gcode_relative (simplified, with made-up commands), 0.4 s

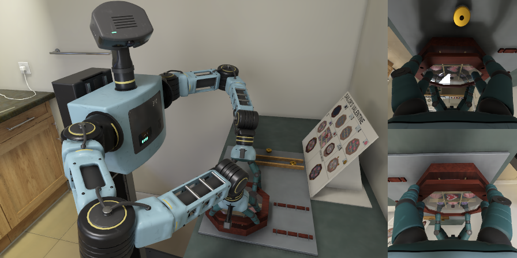R 415 -60 72, -4 45 -89, -100 -7 0, 112, tips 19 -67 131, 19 67 131, -19 66 131, -19 -66 131. L 405 75 71, 3 -45 -89, 100 7 0, 108, tips 19 62 131, 19 -62 131, -19 -48 134, -19 48 134. Base. Camera 544 -682 662, -33 83 -44, 94 35 -4

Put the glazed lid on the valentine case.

T1 G91 G1 X0.1 Y0.0 Z-2.9 A0.0 B0.0 C0.0 S102.5
T1 M100 (thumb) -0.7 1.2 -0.6
T1 M100 (index) 0.0 -1.1 -0.3
T2 G91 G1 X-0.7 Y-0.1 Z-3.3 A0.0 B0.0 C0.0 S94.1
T2 M100 (thumb) 0.0 6.2 -1.3
T2 M100 (index) 0.0 -8.0 -1.0
T2 M100 (middle) 0.0 -9.0 -1.3
T2 M100 (ring) 0.0 9.1 -1.3
